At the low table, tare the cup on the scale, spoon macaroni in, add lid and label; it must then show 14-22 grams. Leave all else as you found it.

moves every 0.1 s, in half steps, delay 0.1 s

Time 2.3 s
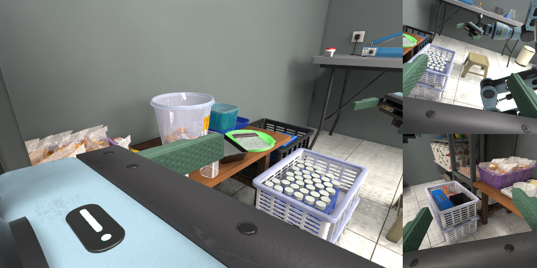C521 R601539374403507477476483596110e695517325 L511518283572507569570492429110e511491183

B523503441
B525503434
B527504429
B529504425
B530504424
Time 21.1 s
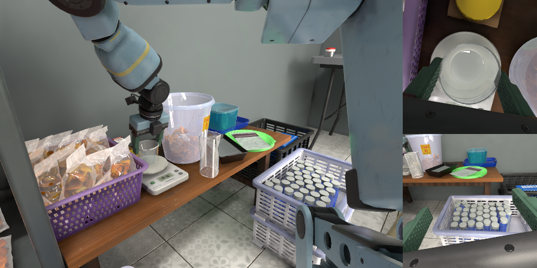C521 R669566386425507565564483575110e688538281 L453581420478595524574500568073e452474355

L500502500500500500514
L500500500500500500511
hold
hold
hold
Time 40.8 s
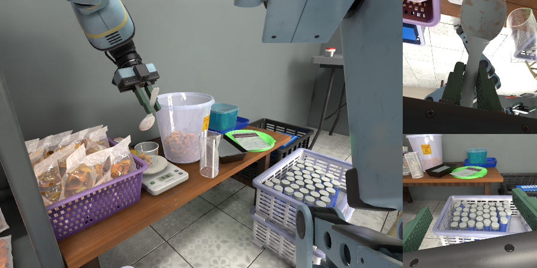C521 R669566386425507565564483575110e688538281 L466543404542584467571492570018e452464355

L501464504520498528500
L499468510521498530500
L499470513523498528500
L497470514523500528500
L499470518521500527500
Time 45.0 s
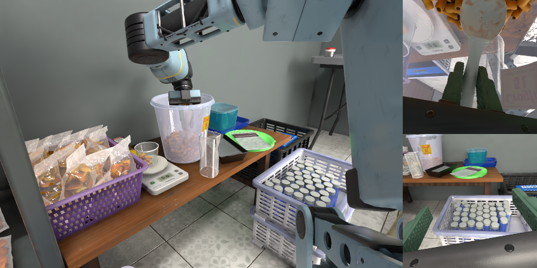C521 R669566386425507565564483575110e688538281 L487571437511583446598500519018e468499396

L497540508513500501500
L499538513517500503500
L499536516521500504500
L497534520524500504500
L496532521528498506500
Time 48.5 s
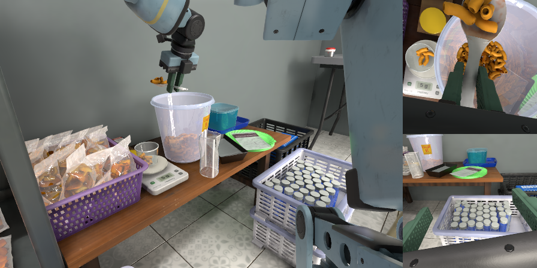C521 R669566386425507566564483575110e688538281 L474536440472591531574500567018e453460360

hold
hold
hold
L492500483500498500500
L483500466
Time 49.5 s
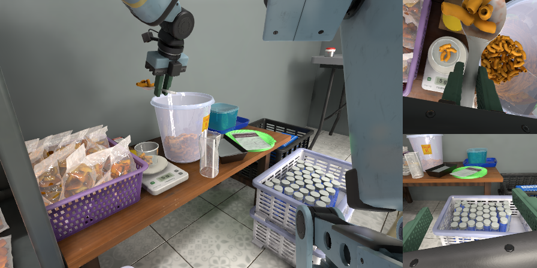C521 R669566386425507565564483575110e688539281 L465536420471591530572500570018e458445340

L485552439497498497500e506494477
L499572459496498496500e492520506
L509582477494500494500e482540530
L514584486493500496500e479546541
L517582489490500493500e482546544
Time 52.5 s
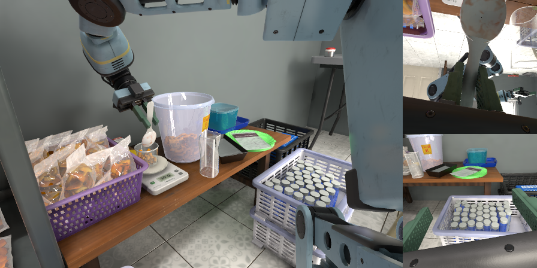C521 R669566386425507565564483575110e688539281 L463554407556569455571489570018e454475370

L511454489518498524500e494444432
L510456490520496528500e499448431
L509458492520496528500e506444435
L506462497523498528500e509450443
L503464506523498528500
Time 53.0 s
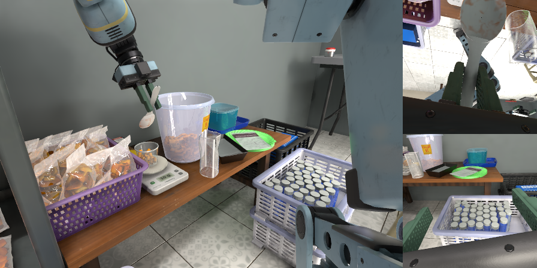C521 R669566386425507565564483575110e688539281 L466541404537588471571493570018e454456350

L500466511523498528500
L497470514521498527500
L496470516523498528500
L497472520523500528500
L501476533523500528500
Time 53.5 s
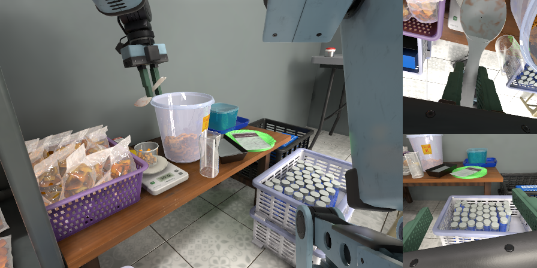C521 R669566386425507566564483575110e688538281 L466531408511599492571498570018e457448340

L508484548521500527500
L518500572521500524500
L525512593524502521500e484536561
L527516598523504520500e484550572
L525514593520504517500e487554572
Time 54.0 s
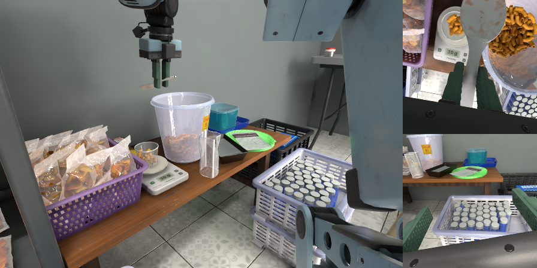C521 R669566386425507565564483575110e688539281 L470530427488598513572500569018e454454352

L520512571516502513500
L514508545510500510500
L507504521506500506500
L501502507
L500500500
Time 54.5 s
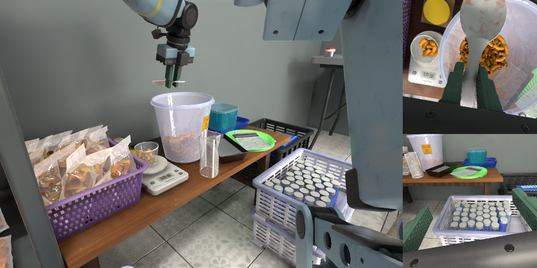C521 R669566386425507565564483575110e688538281 L474533440479595523573500568018e453461361

hold
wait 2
L506502503499506499500
L510504507494512497500
L518506513492522494500
L524508518489528491500
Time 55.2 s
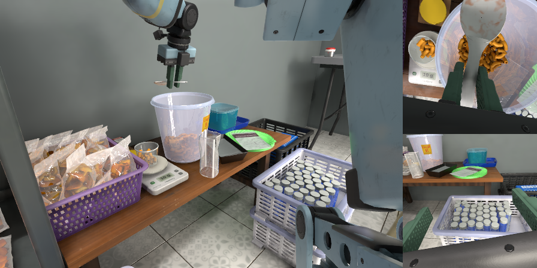C521 R669566386425507566564483575110e688538281 L477533442484596521580500561018e453463363

L528512520486532491500
L527518518486534491500
L523532514484532493500
L518546510484532493500
L513566507484530493500
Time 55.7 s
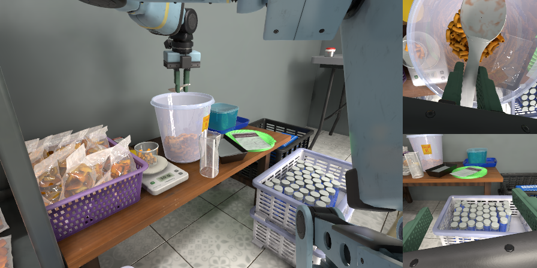C521 R669566386425507566564483575110e688538281 L483541446496599510594500533018e454472372

L508582506486526494500
L506590506494518497500
L501594504503508500500
L499594504507502501500
L497590506507500501500
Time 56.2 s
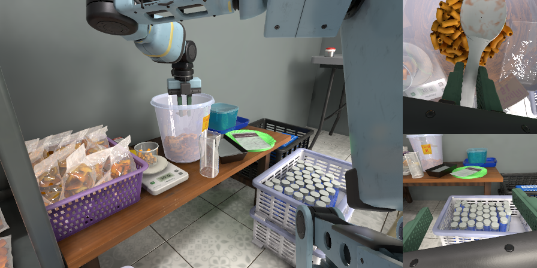C521 R669566386425507566564483575110e688538281 L484563447499600505598500520018e456481378

L499576504507500501500
L500558503507500501500
L500544503
L500536503504498501500
L501530501
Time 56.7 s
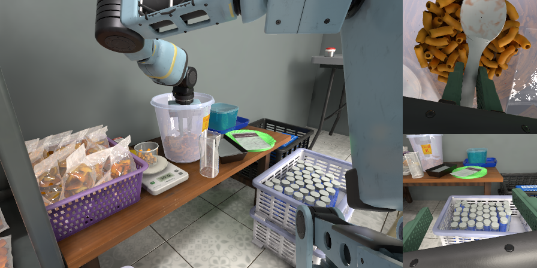C521 R669566386425507565564483575110e688538281 L484582449498599510598500520018e458490381

L500526500503500500500
L500516500
L500506500500500500517
L500500500
hold
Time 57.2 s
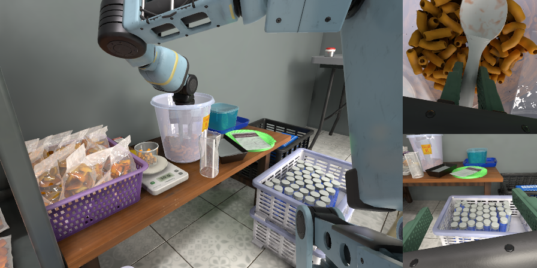C521 R669566386425507565564483575110e688538281 L484585449498599511598500520034e459492381

hold
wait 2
L500498500
L500484500
L500466500
L497444500
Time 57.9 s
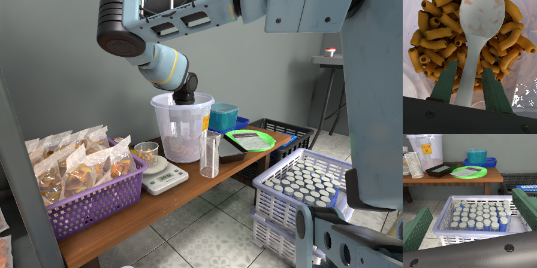C521 R669566386425507566564483575110e688538281 L484582449498599511598500520035e458490380

L497424500501496501500
L494410500501492501500
L493402501504488501500
L492400503504486501500
L487400501503486500500
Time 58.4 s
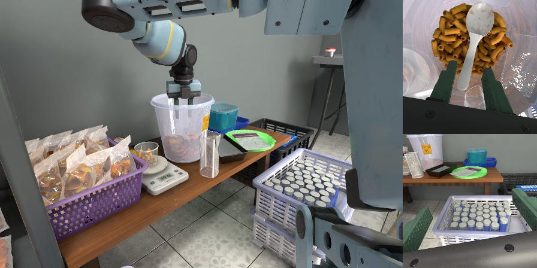C521 R669566386425507566564483575110e688538281 L483557449496599514596500528035e455477375

L470408499503480500500
L451424496503474500500e493462467
L429454491500470500500
L415482489499466499540
L410498486497464497540
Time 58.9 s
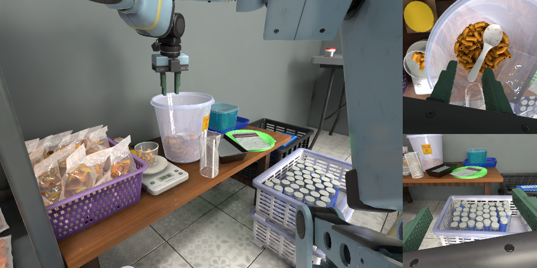C521 R669566386425507566564483575110e688539281 L467540447492599514586499551040e453466367

L407502486497464497540
L407504486499464499536
L408510487499464499500
L415530489496468499500
L426554491496472496500
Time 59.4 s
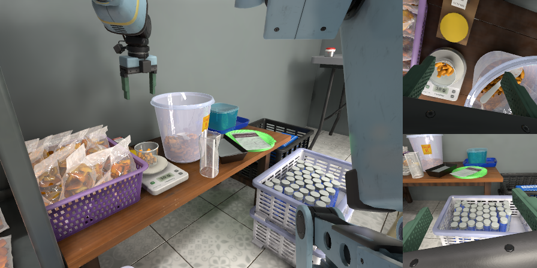C521 R670566386425507566564483575110e688539281 L444542443491599510566499575091e453464364

L451580496494480494500
L475596500494490494500
L490604501494496494500
L494602503496496493500
L496600501496496493500
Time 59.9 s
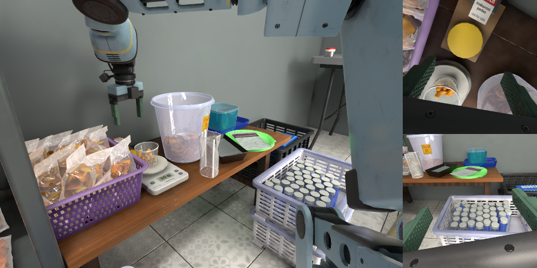C521 R670566386425507566564483575110e688539281 L434569443497600503555499584091e455479375

L494592503496498496500
L497570503497498497500
L499544501499498499500
L499520501
L500506500500500500500
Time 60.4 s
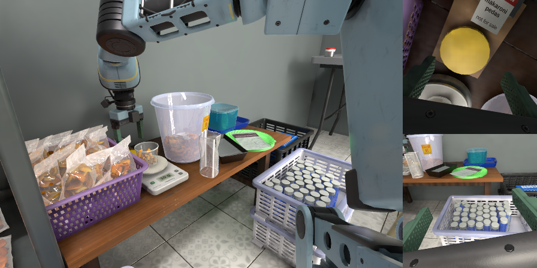C521 R669566386425507565564483575110e688539281 L434585443500600500553500585091e459491381

hold
hold
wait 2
L497510500
L494522497
L493538493e510520513
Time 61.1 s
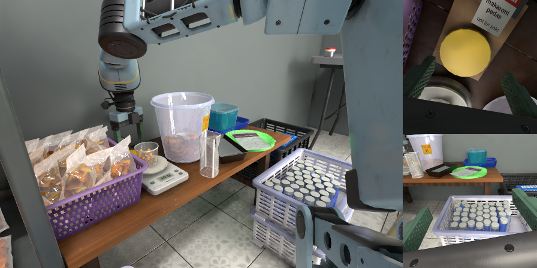C521 R670566386425507566564483575110e688539281 L433588443500600500553500584091e459493382

L492546491e513528518
L493544496
L497536497
L499528499
L500522500
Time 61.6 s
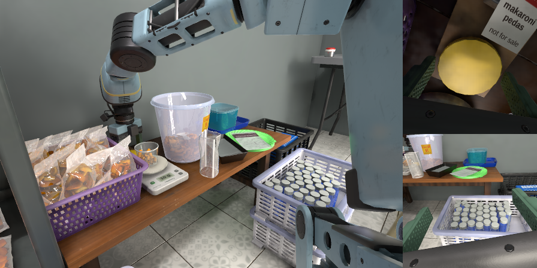C521 R669566386425507566564483575110e688539281 L432598441500600500554500584091e463500385

hold
hold
hold
L500500500500500500460
L500500500500500500460
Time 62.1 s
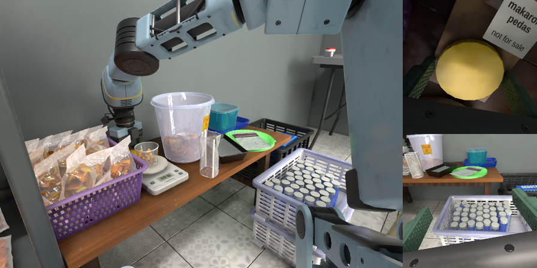C521 R669566386425507566564483575110e688539281 L432600441500600500554500584084e464502386

L500500500500500500460
L500500500500500500490
L500500500500500500490
L500500500500500500490
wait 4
L500484500
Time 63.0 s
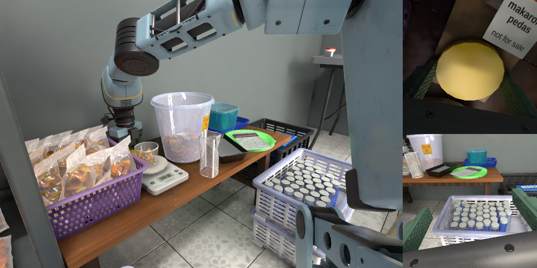C521 R669566386425507566564483575110e688539281 L432600441500600500554500584083e464502386

L500462500500502500500
L503434497500510500500
L506412494500522500500
L509398492500530500500
L511398489499534499500
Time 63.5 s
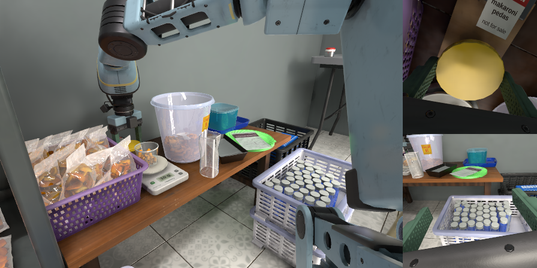C521 R669566386425507565564483575110e688539281 L432583441499600500563500578083e457486378

L517412486499536499500
L523432480500536497500
L527452473500536497500
L531468469500536500500
L537482466500538500500
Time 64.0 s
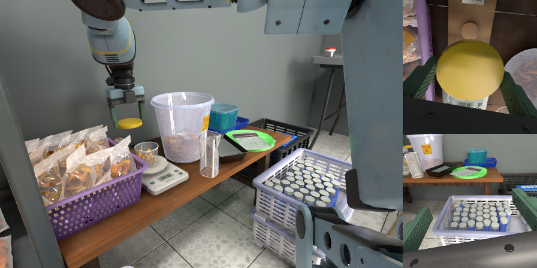C521 R669566386425507566564483575110e688539281 L438564435500600500585500552083e454469369

L538490465499538499500e497470472
L538496462499536499500
L538500462500536500500
L540502460500536500500
L537500463501534499500
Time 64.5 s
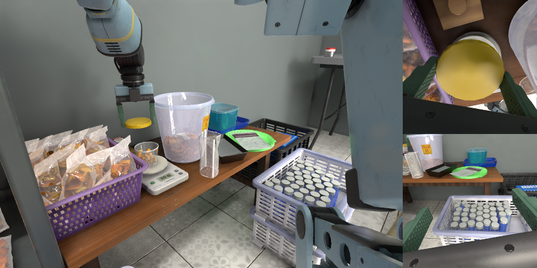C521 R669566386425507565564483575110e688538281 L449562425500600500598500519083e453461362

L528500472500526497500
L518500482499516499500
L509502492500508500500
hold
L500500500
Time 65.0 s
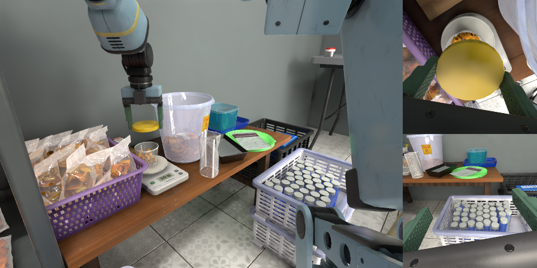C521 R669566386425507566564483575110e688538281 L454562420500600500600500501083e454458360

hold
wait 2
L499512501
L497528500
L496546499
L497556500
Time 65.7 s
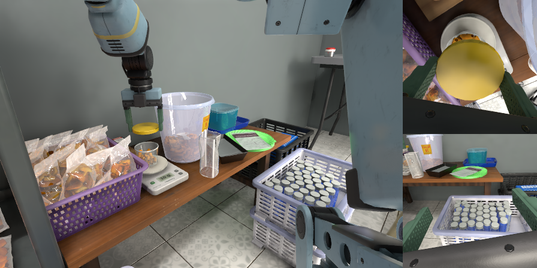C521 R669566386425507566564483575110e688538281 L454566420500600500600500501083e453461362

L497556500
L496548499
L497534500
L500524500
L500518500
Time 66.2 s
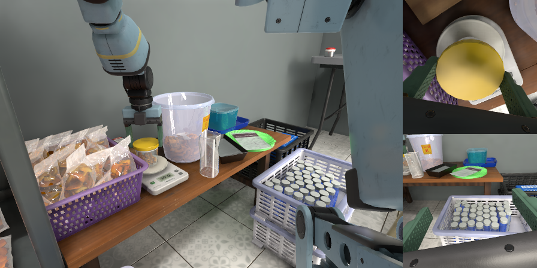C521 R669566386425507566564483575110e688538281 L453578420500600500600500501083e453467366

L500516500
L500516500
L500520500
L500520500
hold
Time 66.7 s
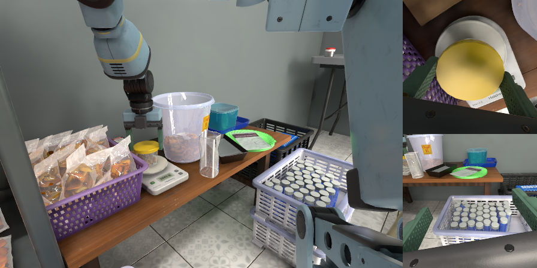C521 R670566386425507565564483575110e688538281 L453580420500600500600500501083e453469367

hold
L501520499
hold
L501518499
L501508499
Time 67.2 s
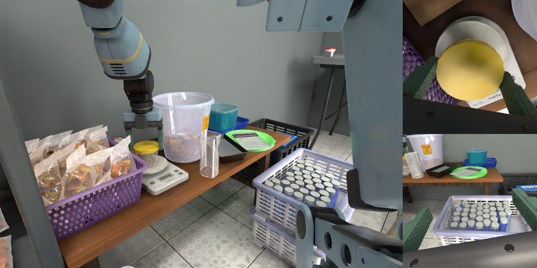C521 R670566386425507566564483575110e688538281 L453580420500600500600500501083e453469367

L501496499
L501486499
L500480500
L500486500
hold
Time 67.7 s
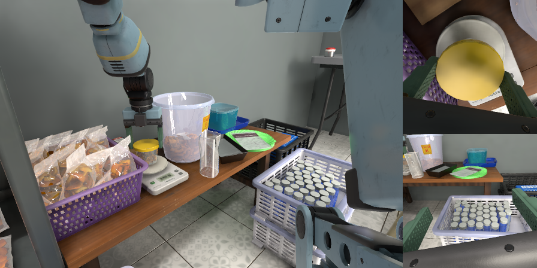C521 R669566386425507566564483575110e688538281 L453578420500600500600500501083e453467366

hold
hold
hold
hold
hold
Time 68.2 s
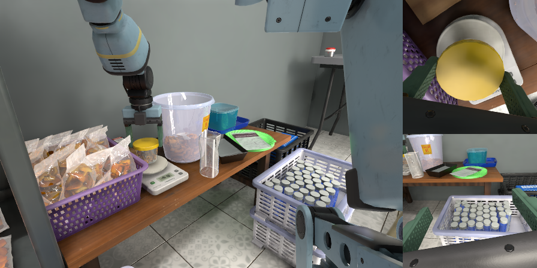C521 R669566386425507566564483575110e688538281 L453577420500600500600500501083e453467366

L500506500
L500512500
L500514500
L500512500
hold
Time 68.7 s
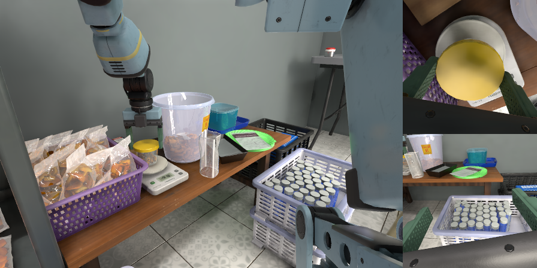C521 R669566386425507566564483575110e688538281 L453580420500600500600500501083e453468367

L500502500500500500514
L500502500500500500508
hold
hold
hold
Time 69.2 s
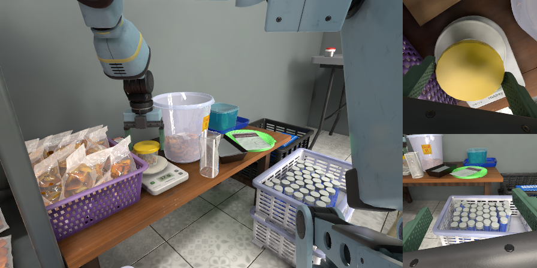C521 R669566386425507566564483575110e688538281 L453580420500600500600500501091e453469367

hold
L500496500
L500482500
L499468501
L490462510504492501500
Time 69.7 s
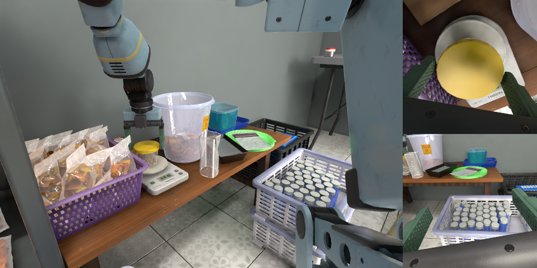C521 R669566386425507566564483575110e688538281 L453578420500600500600500501091e453466366

L480464523508484503500
L469478534514476506500
L460492542516470507460
L457500545517468506460
L456504549518468507460
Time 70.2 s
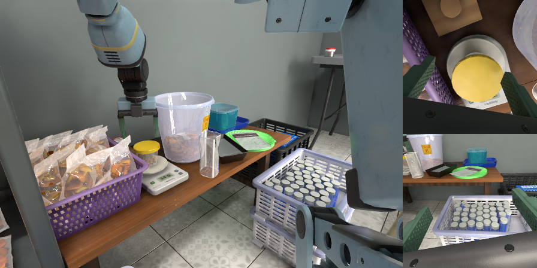C521 R669566386425507566564483575110e688538281 L447572426495599509598503519091e453464365

L455506551518468510469
L452510554520468509500
L450510552518470507500
L452508551517470509500
L452508551518468507500
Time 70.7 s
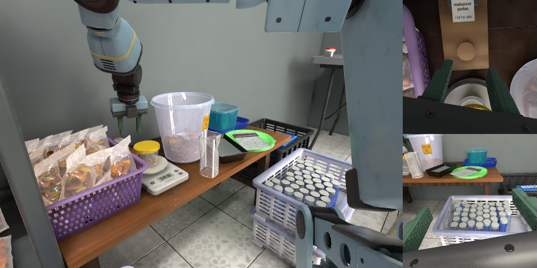C521 R669566386425507566564483575110e688538281 L434574440484596523588503548047e453471369

L455508548518470507500
L465506538513478507500
L479504524508486506500
L489500511
L497500503501498501500
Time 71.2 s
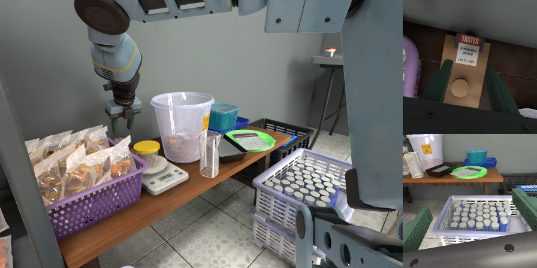C521 R669566386425507566564483575110e688538281 L423575452472591531574500568047e455480374

L500500500
hold
hold
hold
L496514501
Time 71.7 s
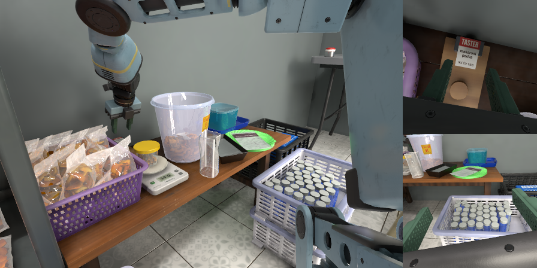C521 R669566386425507565564483575110e688538281 L423575452471591531574500568047e455480374

L493528504
L490544507
L489550508
L492542506
L496526504
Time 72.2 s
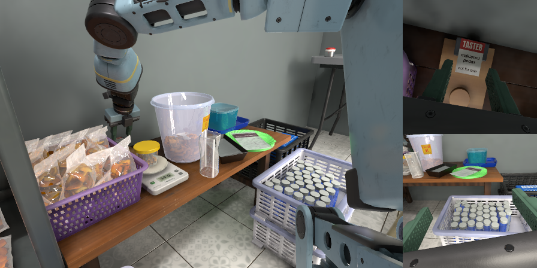C521 R669566386425507566564483575110e688538281 L421584453471591531574500568047e457488378

L497512503500498500500
hold
L500500500
L500500500500500500495
hold
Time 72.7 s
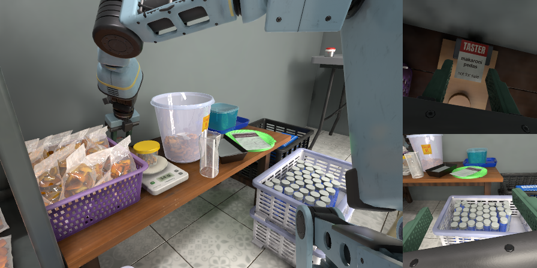C521 R669566386425507565564483575110e688538281 L420588454471591530573500568047e458491379

L500502500500500500495
hold
L500500500500500500495
hold
L501500501500500500495
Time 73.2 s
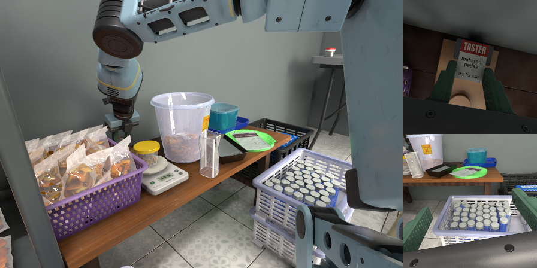C521 R669566386425507566564483575110e688538281 L420588454471591530573500568036e458491379

L500502500500500500495
hold
L500502500500500500495
hold
L500502500500500500495
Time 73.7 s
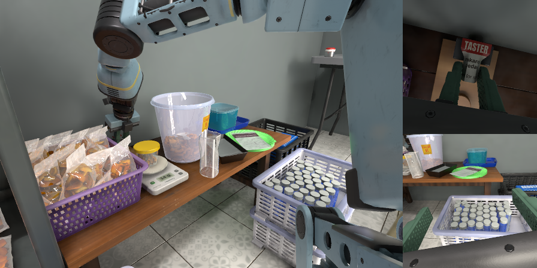C521 R669566386425507566564483575110e688538281 L420588454471591530573500568022e458491380

L500502500
hold
hold
hold
L501486499
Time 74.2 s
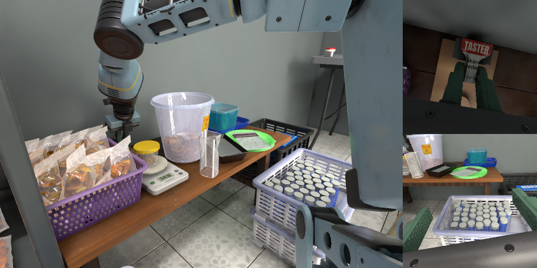C521 R669566386425507566564483575110e688538281 L420588454471591530573500568017e458492380

L503470497
L509446489
L518430479
L533426462499504499500
L548436449496506496500e486418452
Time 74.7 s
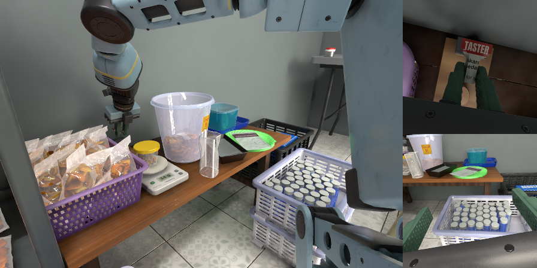C521 R669566386425507566564483575110e688538281 L422578451471591531573500568017e455481375

L561460436494508494500e492432455
L568486427490510493500
L574502421489512491500
L572504422489514491500
L572506422489514491500
